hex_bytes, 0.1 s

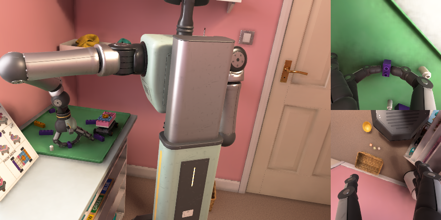R 137 709 1436, 0 100 0, -94 0 -33, 126, tips 0 -75 145, 23 74 147, 0 74 147, -23 74 147. L -380 704 1144, 10 99 7, -87 12 -48, 17, tips 0 19 129, 23 -102 129, 0 -16 131, -23 -103 129. Base. Camera 716, 3 39 92, 100 -9 0

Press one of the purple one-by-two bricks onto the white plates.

800800800800800800000800800800800800800800800800800800800800800800800800800EB48007F380080080080080080F800800800800800800800
